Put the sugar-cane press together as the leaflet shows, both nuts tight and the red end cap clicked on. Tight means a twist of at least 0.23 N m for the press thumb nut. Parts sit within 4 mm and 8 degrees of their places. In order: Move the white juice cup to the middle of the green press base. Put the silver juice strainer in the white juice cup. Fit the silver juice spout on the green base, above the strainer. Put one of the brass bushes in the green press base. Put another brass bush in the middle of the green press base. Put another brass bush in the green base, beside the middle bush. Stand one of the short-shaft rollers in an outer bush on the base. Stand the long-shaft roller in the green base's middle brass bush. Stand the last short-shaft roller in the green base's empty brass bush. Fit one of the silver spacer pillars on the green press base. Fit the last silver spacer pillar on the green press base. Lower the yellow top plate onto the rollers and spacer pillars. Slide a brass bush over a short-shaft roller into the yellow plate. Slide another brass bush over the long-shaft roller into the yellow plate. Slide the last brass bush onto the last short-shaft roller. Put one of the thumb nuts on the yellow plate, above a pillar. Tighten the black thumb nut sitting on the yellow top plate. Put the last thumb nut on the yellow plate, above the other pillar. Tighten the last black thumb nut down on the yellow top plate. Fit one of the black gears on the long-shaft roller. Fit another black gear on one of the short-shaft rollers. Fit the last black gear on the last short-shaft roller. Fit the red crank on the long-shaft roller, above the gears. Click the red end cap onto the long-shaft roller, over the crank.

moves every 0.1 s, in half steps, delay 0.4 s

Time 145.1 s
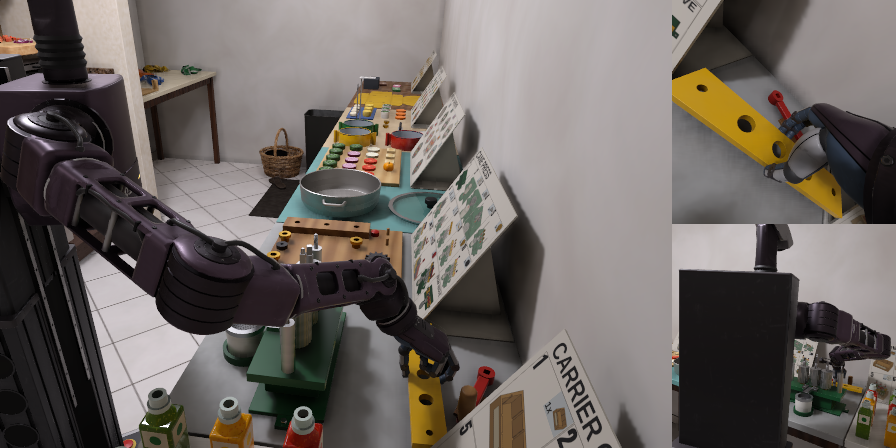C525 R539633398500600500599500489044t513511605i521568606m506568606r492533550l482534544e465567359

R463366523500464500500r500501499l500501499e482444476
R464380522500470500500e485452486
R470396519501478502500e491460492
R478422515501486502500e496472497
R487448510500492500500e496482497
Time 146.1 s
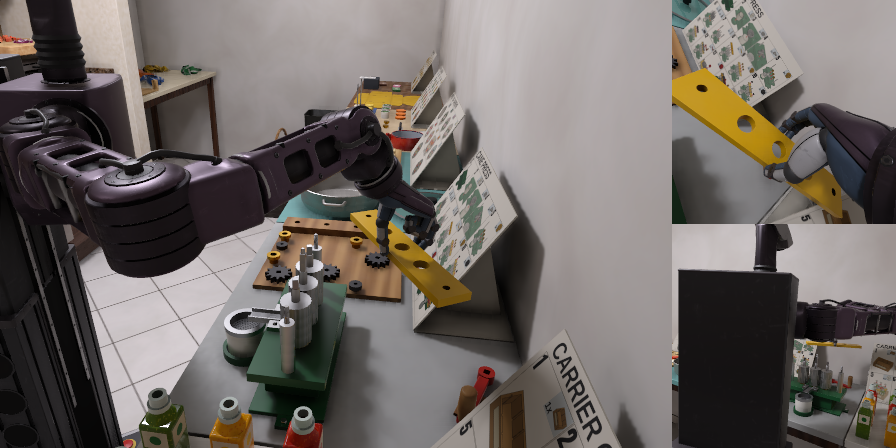C525 R527578405500600499593500536044t513511605i521568606m506568606r492535547l482535543e459542348

Rt505537488i497481496r500501499 B499506495
B498516485
B496528474
B495538464
B494547456
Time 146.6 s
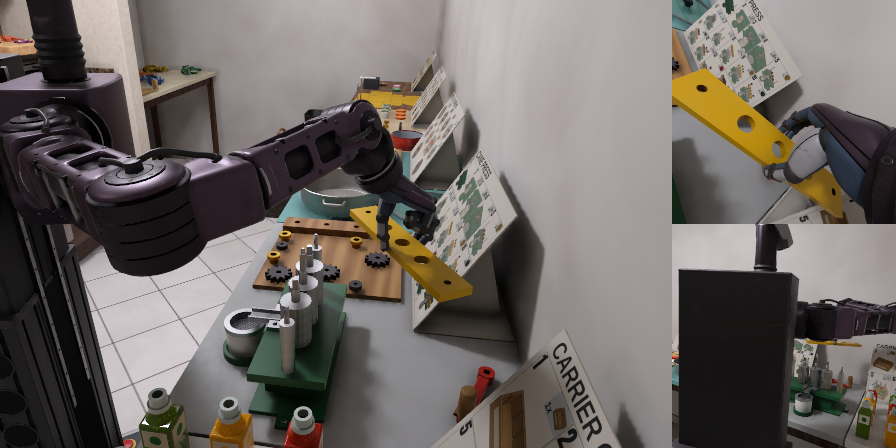C525 R527578405500600500593500536044t513511605i521568606m506568606r492535547l482535543e459543348

B493555449
B493561442
Rt501537488 B493564440
B493566438
R497494504 B493565439
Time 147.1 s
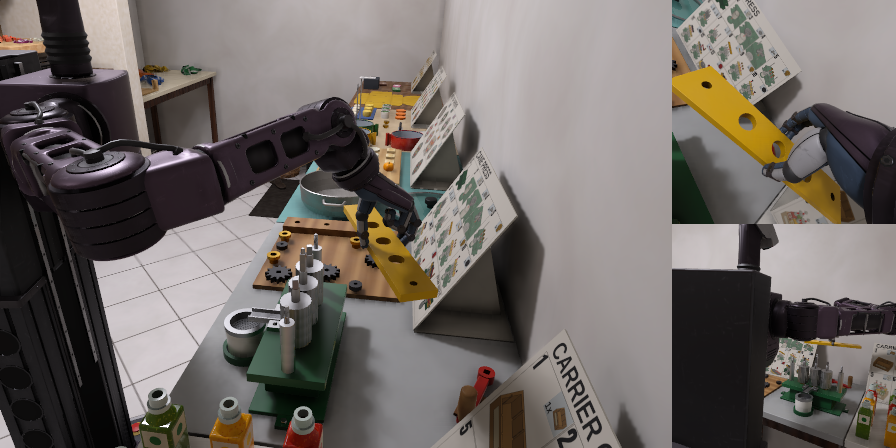C525 R519578406500600499596500526044t515511605i519568606m506567606r492536547l482535543e445543357

B493563441
B493559445
B494552451
B495543459
B495533469
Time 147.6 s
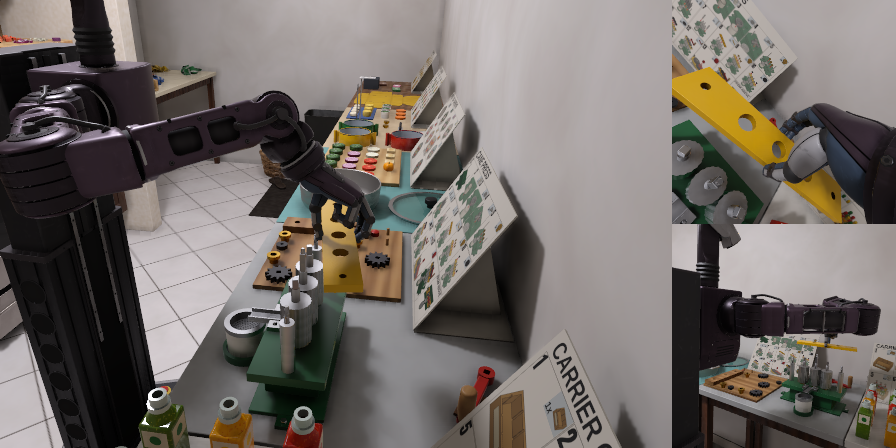C525 R502578411500600499600500504044t514511605i519568606m506567606r492536547l482535543e419543379

B496522479
B498510490
hold
Rt501537488
hold
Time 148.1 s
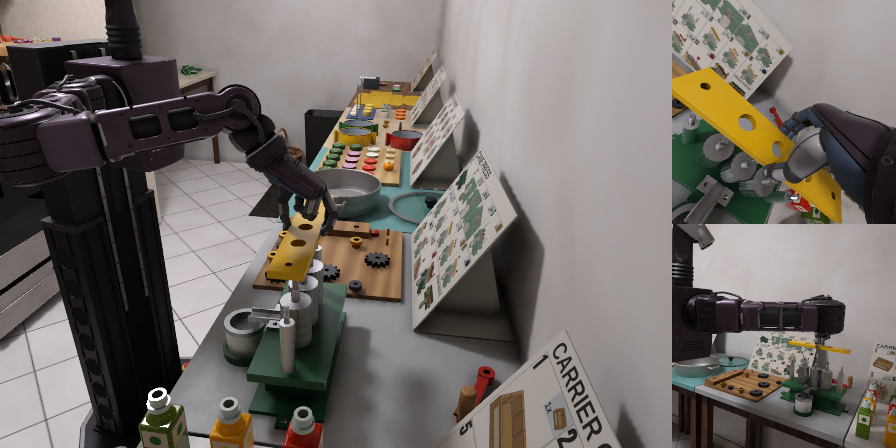C525 R490578417500600499599500487044t514511605i519568606m506567606r492536547l482535543e403543399

hold
hold
hold
hold
R500500504
